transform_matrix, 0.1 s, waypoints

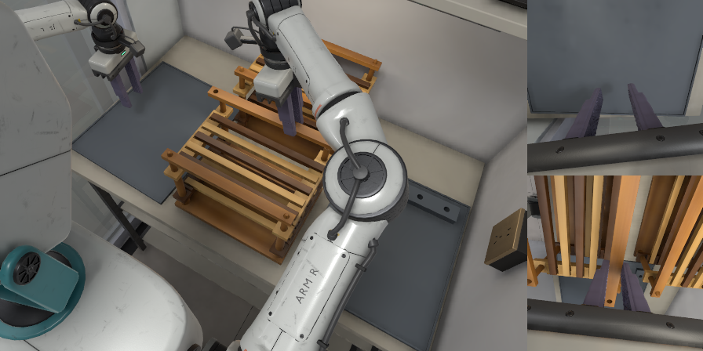R 544 -88 264, 5 -21 -98, 100 -1 5, 21. L 539 375 97, 0 0 -100, -99 -12 0, 45. Base. Camera 96 -241 846, 46 22 -86, 48 -88 4
right matrix: 0.021 0.999 0.049 0.544 0.978 -0.011 -0.208 -0.088 -0.207 0.052 -0.977 0.264; gripper: 0.021
left matrix: 0.121 -0.993 -0.002 0.539 -0.993 -0.121 0.000 0.375 0.000 0.002 -1.000 0.097; gripper: 0.045
base: 0.000 0.000 0.000

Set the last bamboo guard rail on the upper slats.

right matrix: 0.017 0.999 0.049 0.544 0.979 -0.007 -0.205 -0.088 -0.205 0.052 -0.977 0.264; gripper: 0.000
left matrix: 0.121 -0.993 -0.002 0.539 -0.993 -0.121 -0.013 0.376 0.013 0.004 -1.000 0.098
